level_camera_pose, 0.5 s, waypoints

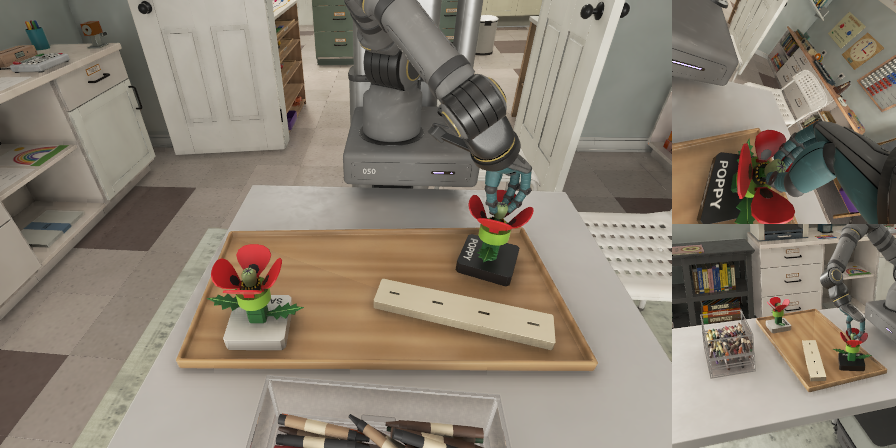R 254 382 554, -1 100 -1, 91 1 42, 14, tips 13 25 104, 18 52 105, 4 51 105. Base. Camera 518, -3 59 81, 100 5 0
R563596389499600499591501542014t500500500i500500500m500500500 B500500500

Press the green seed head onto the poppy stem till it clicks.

R563599389501600498590500543000t501510497i500495498m500495498
